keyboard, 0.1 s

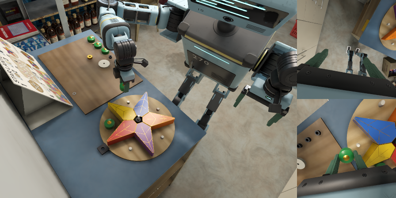R -46 703 610, -1 100 1, 42 1 -91, 43. L 412 546 388, 0 100 0, -80 0 60, 110. Base. Camera 784, 7 79 61, 100 -9 0

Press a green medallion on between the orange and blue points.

R> d26 r2 s12 q2 x9
